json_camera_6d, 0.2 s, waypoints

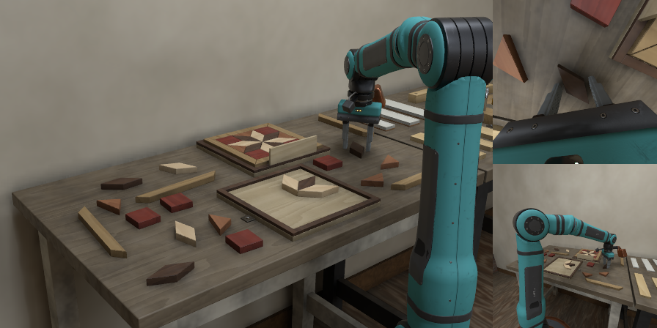R 303 -51 1678, -1 93 38, -95 -12 28, 52. Base. Camera 615, 0 -92 -38
{"arm": {"position": [0.303, -0.051, 1.678], "rotation": [-0.306, 0.357, -0.883, -0.952, -0.120, 0.281], "gripper": 0.052}, "base": [0.000, 0.000, 0.000]}

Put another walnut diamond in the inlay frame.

{"arm": {"position": [0.303, -0.051, 1.678], "rotation": [-0.306, 0.362, -0.881, -0.952, -0.114, 0.283], "gripper": 0.012}, "base": [0.000, 0.000, 0.000]}
